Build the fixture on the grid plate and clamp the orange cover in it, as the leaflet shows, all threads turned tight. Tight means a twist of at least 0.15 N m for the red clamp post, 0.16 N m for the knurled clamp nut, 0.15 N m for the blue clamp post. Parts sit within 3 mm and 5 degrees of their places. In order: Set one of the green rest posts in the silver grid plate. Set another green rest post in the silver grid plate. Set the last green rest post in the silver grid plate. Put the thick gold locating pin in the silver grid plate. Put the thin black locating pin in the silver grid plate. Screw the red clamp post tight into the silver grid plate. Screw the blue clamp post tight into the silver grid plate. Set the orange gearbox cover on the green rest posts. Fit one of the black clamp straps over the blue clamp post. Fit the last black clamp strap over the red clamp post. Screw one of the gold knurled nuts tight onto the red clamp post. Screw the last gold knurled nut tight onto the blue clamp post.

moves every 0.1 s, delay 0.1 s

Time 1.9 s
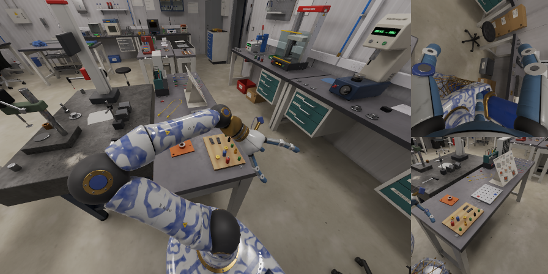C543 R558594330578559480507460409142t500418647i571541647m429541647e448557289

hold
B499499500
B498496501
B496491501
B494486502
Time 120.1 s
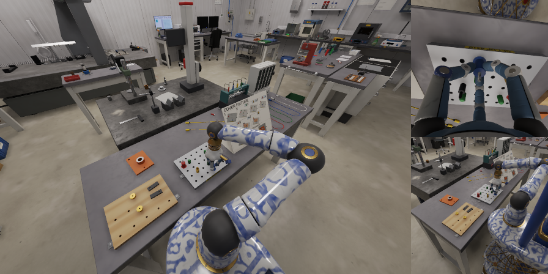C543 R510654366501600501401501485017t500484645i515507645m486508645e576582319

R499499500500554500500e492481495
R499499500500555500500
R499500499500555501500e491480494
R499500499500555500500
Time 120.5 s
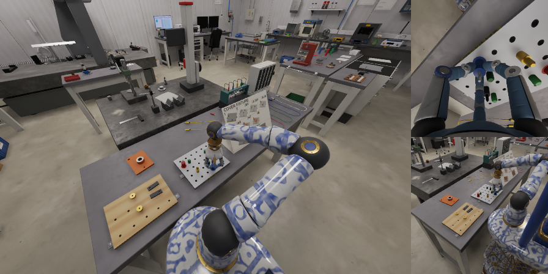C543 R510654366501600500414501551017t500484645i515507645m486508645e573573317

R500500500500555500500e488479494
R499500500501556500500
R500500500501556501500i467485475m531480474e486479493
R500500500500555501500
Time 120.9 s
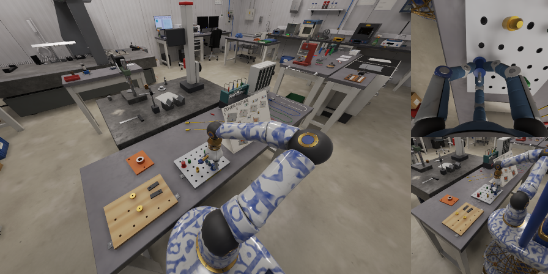C543 R510654366501600501486499599017t500484645i515507645m486509645e567564315

R500500500500555500500e483480494
R500500500500555500500
R500500500500555500500e479479494
R500500500500555500500
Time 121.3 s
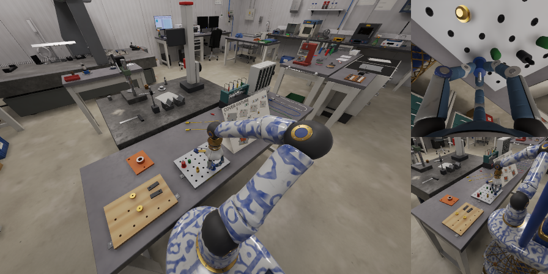C543 R510654366501600500552499585017t500484644i515508645m486508645e560555312

R500500500500555500500e477480494
R500500499501554500500
R501500499501555500500e475483494
R501500499500555500500
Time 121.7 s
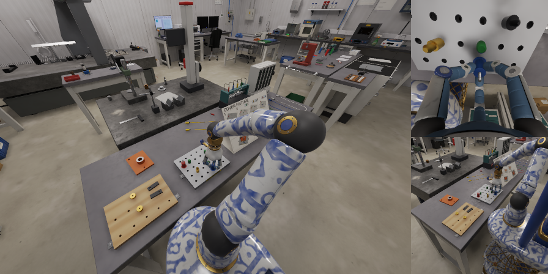C543 R510654366501600501599499513017t500484644i515508645m486508645e550547310

R501500500500555500500e477488497
R500501499500555500500e471486497
R501501499500551500500e463484496
R501500500500532500500
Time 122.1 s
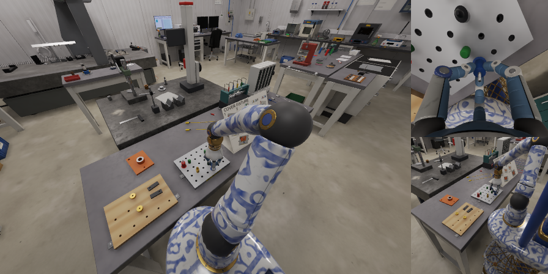C543 R510654366501600501579500439017t500484645i515507645m486508645e539541309

R501500500500513499500t500525484i466485474
hold
hold
R500500499500498500500t500519489i474488482m526484481e497499499
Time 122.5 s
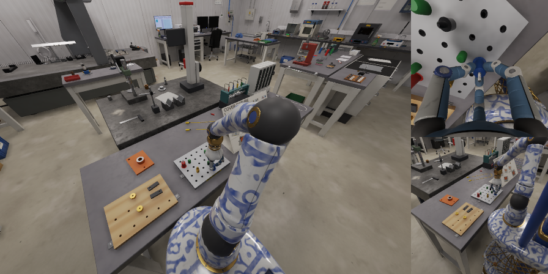C543 R510654366501600500565500424017t500484644i514508645m485508645e532538308

R501500499500496500500t500507497i490496495m510494495e494498499
R501500499500488500500t500499500i501500500m500500501e496499499
R500500500500477500500t500499500m500501500
R500501499500462500500t500499500i502501500m499501500
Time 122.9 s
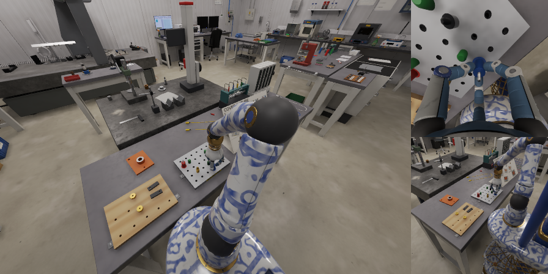C543 R511654366501600501574500432020t500482645i515508646m483508646e531537308

R500501499500451500500t500499499m499502499e516505502
R500500500500446500500t500497499i503501499m498502499
R500500500500445500500e522509503
R499500500500445500500i502501500
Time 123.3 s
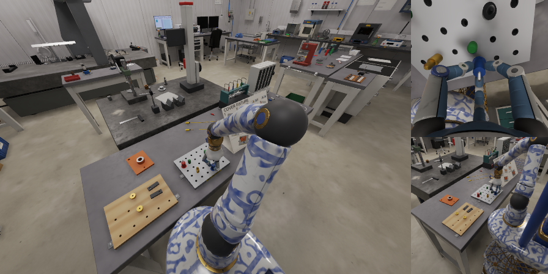C543 R510654366501600501600499495025t500479644i518510645m482510645e536539308

R500500500499446500500t500499501i502502501m498501501e525513504
R500499500499446499500t500498501i502502501m498502501e527515504
R500499500500445500500t500498502i502502501m498502501
R500500500500445500500i502501501e526517504
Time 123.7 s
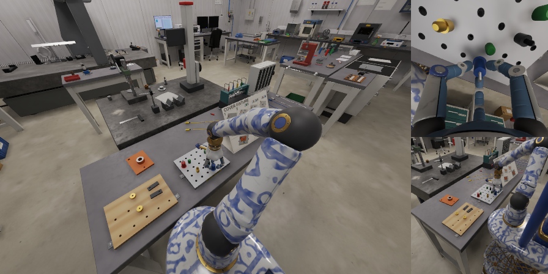C543 R510654366501600500580499560029t500477645i520511646m480511646e546544310

R499500500500446500500t500498501i502501501
R499500500500445500500m499501500e525520506
R500500500500445500500
R500500500499445500500e523523507
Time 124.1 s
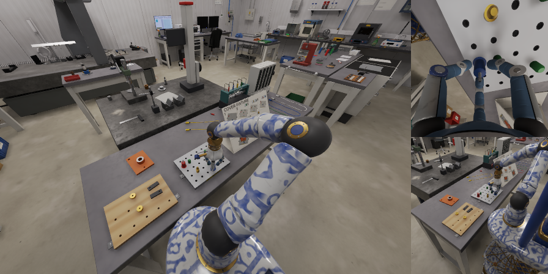C543 R510654366501600501503499600034t500475646i522512647m479512646e556552311

R500500500499446500500
R499500500500446500500e519523507
R500500500500445500500
R500500500500445499500e516523507
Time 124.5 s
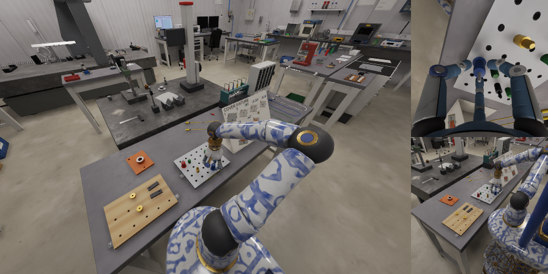C543 R510654366501600501432500573034t500475646i522512647m478513646e565561314

R500500500500446499500
R499500500500445500500
R500500500500445500500e511522507
R500499500500445500500
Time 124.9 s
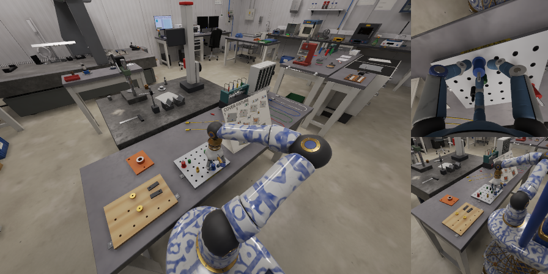C543 R510654366501600501400501502034t500475646i522512647m478513646e571570316

R500500500500446499500e509522507
R500500500500445499500
R500500500500446500500
R500500500500445500500e506520506
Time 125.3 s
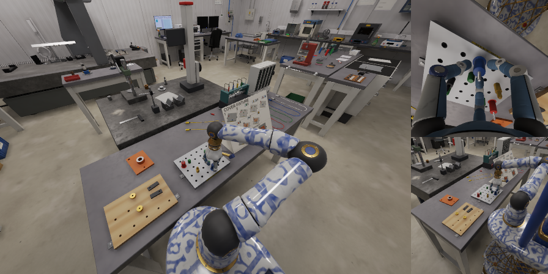C543 R510654366501600501428501431034t500475646i522512647m478513646e576579319

R500500500500445499500
R499500500500445499500e505519506
R499499500500446500500
R500499500500445500500
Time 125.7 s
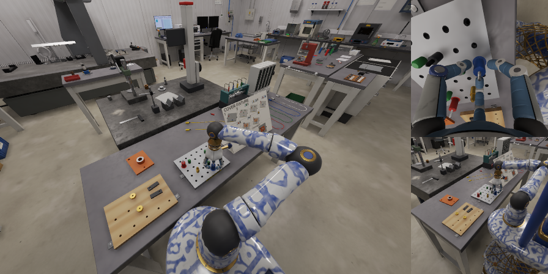C543 R510654366501600501498501400034t500475646i522512647m478513646e578587321

R500500500500445499500e503517505
R500500500500445499500
R500500500500449500500
R500500500500467500500e502511502
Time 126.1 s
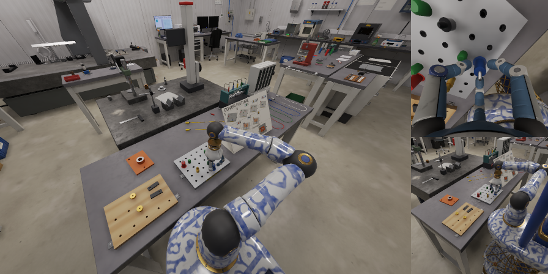C543 R510654366501600501570500428034t500475646i522512647m478513646e579594323

R500500500
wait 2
Rt500502500i498499500m501499500
Rt500505500i496498500m506496500
R500500500500501500500m508495500
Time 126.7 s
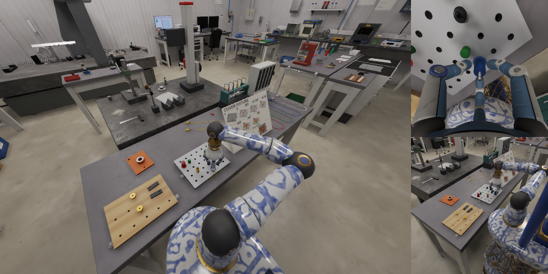C543 R510654366501600501582500443034t500475646i522512647m478513646e580597323

R500500500500503500500t500505500i496498500m504498500
R500500500500511500500t500505500i496498500m504498500
R500500500500521500500t500502500i498499500m501500500
R500500500500536500500t500506497i491495495m510494495e499489497
